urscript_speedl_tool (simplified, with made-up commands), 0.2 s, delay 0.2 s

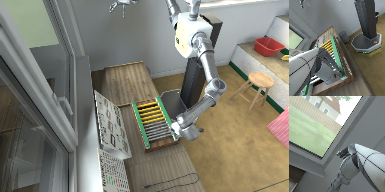R -230 607 1558, -41 90 -12, -90 -43 -11, 104, tips 9 -10 133, 25 112 135, 7 113 135, -11 113 131. L 216 988 586, 0 100 0, 39 0 -92, 0, tips 17 -39 133, 17 -61 134, 7 -47 79, -11 -43 71. Base. Camera 1101, 0 73 69, 100 0 0

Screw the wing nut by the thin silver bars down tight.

right: speedl(in_tool([-0.001, -0.002, -0.002, 0.00, 0.00, 0.00]), a=5)
right: rq_move(0)
right: set_thumb([0.000, 0.000, 0.000])
right: set_index([0.000, 0.000, 0.000])
right: set_middle([0.000, 0.000, 0.000])
right: set_ring([0.000, 0.000, 0.000])
left: speedl(in_tool([0.000, 0.000, 0.000, 0.01, 0.00, 1.50]), a=5)
left: rq_move(255)
left: set_thumb([0.007, -0.047, -0.015])
left: set_index([0.006, 0.043, -0.014])
left: set_middle([0.000, 0.001, -0.019])
left: set_ring([0.000, -0.001, -0.018])
set_base([0.000, 0.000, 0.00])
